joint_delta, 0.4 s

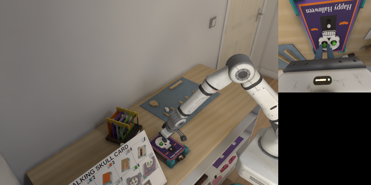R joints -39 36 110 -36 22 73, 531 313 59, 35 -1 -94, 3 100 0, 14. Torso joints 543. Base. Camera -34 1005 1049, 59 -54 -59, -70 -71 -5

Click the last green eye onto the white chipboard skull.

R500517497480489522487 B500500500
